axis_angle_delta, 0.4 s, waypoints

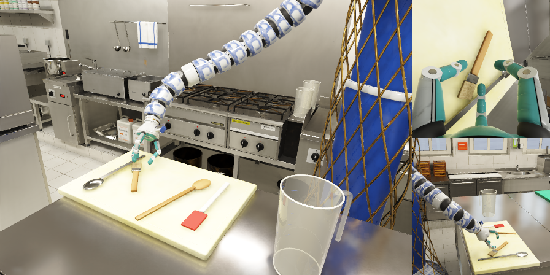R 881 -91 89, 36 61 -70, 92 -14 36, 57, tips 0 -37 146, 31 18 146, -32 18 146. Camera 916 907 585, -27 -89 -38, -96 28 3

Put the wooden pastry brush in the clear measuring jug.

position: 2.8 4.4 -0.5; rotation: 0.08 -0.06 -0.99 11.9; gripper: 5.9; index: 0.2 0.2 0.0; middle: -0.1 0.0 0.1
